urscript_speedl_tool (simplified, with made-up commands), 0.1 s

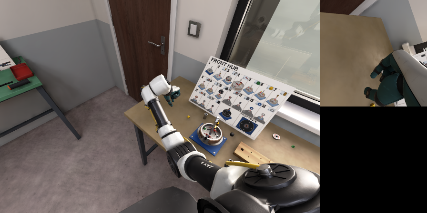R 70 567 568, 27 96 -8, 26 1 96, 11, tips 15 28 124, 15 65 125, 7 43 74, -10 40 66, -21 39 60. Base. Head -27 46. Camera 653, 0 73 69, 100 0 0

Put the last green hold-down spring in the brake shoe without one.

speedl(in_tool([-0.125, -0.014, 0.122, 0.36, -0.33, 0.90]), a=5)
rq_move(224)
set_thumb([0.000, 0.000, 0.000])
set_index([0.000, 0.000, 0.000])
set_middle([0.000, 0.000, 0.000])
set_ring([0.000, 0.000, 0.000])
set_little([0.000, 0.000, 0.000])
set_base([0.000, 0.000, 0.00])
set_head([0.00, 0.00])
